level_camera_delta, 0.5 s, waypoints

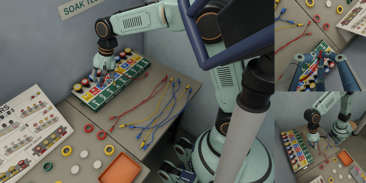R -170 574 547, -24 96 -16, -90 -16 41, 5, tips 0 -11 146, 8 6 145, -7 6 146. Base. Camera 781, -2 76 65, 100 3 0

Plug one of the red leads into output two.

R462536561526502467510t500521487i477485482m522484483 B500500500
